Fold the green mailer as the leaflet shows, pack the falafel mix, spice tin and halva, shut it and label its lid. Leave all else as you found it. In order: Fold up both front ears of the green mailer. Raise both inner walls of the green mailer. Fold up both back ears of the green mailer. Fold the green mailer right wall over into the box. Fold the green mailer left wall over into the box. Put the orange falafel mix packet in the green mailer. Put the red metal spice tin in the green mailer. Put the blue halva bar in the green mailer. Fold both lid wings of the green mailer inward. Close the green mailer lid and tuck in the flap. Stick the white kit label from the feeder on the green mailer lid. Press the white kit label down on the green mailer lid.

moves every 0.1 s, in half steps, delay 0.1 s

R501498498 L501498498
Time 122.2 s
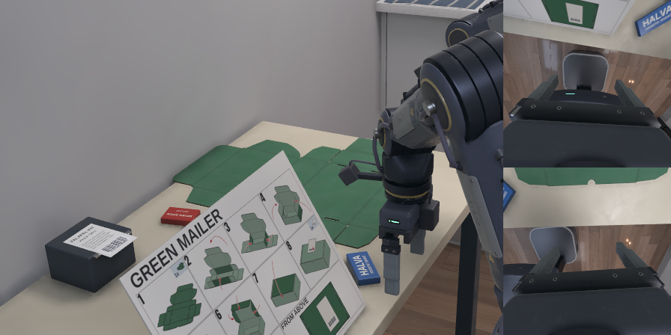C526 R593666603500600500547500588110e642572554 L550671512500600500546500589110e555571446

B501497499
B503490497
B507480495
B511469493
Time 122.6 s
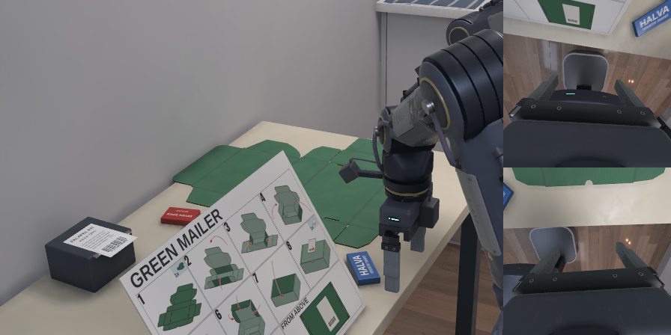C526 R594666606500600500547500588110e643572556 L550671515500600500547500588110e555571448

B514460490
B515453488
B517445486
L503500499 B519440485
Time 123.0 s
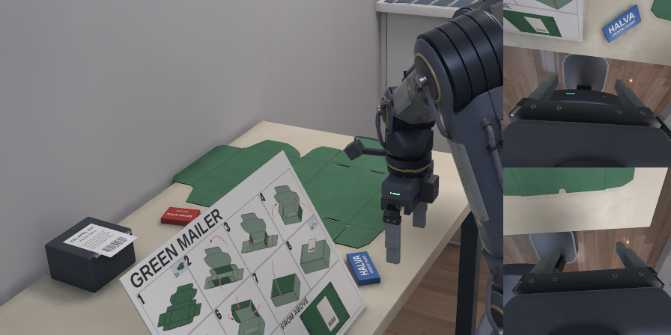C526 R601666625500600500550500587110e648572572 L555671536500600500550500587110e557571466

B521437484
B522434483
B521436483
B520438484
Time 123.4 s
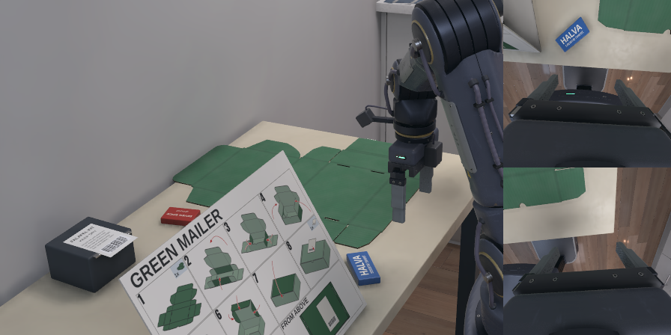C526 R613666655500600500554500584110e657572598 L563671568500600500554500584110e561571497

B519442486
B518445487
B516452488
B512462490
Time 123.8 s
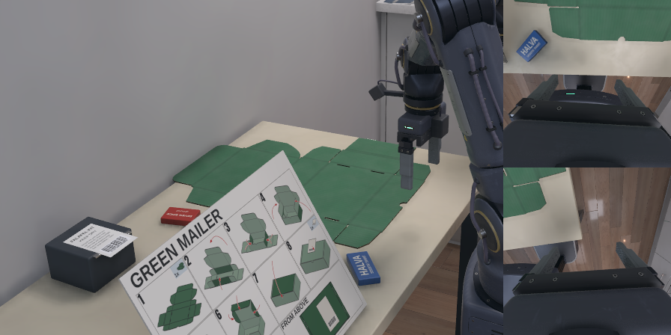C526 R626667681500600500557500582110e667572623 L571671596500600499557500582110e567571526

B509471492
B507480494
B504490497
hold
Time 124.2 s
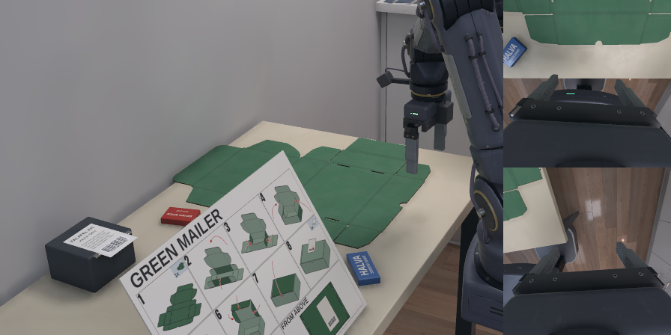C526 R632667693500600500559500581110e674572636 L576671609500600499559501581110e571571542

hold
hold
hold
hold
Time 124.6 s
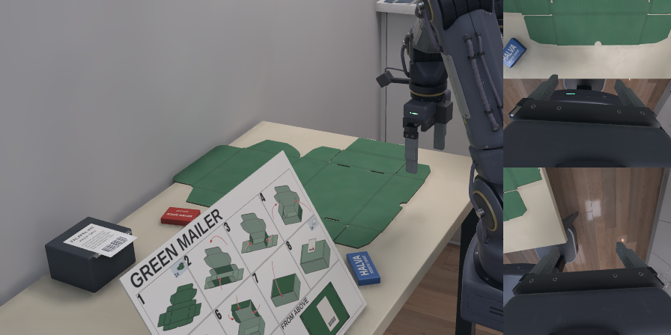C526 R632666692500600500559500581110e673572636 L576671609500600500559500581110e571571542

hold
hold
R472518485500498500460 L471516481500498500460
R442538474500496500460 L444532464500496500460
R426546469500496500460 L429538458500496500460
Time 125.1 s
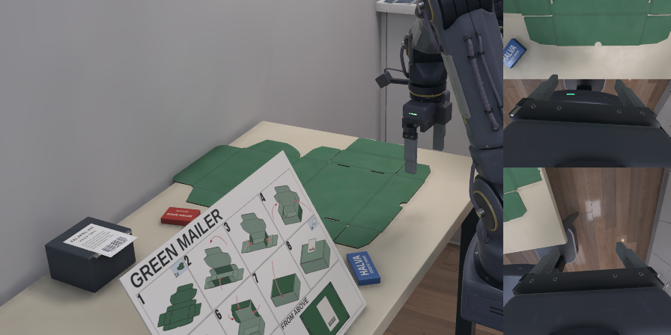C526 R630668691500600500559500581110e673572638 L574672608500600499559500581110e570572542

R426544469502496501500 L429538458502496501500
R431544469502496501500 L433538459502496501460
R431544469499496502460 L435538460500496500460
R431544469499496502460 L433538459499496502460
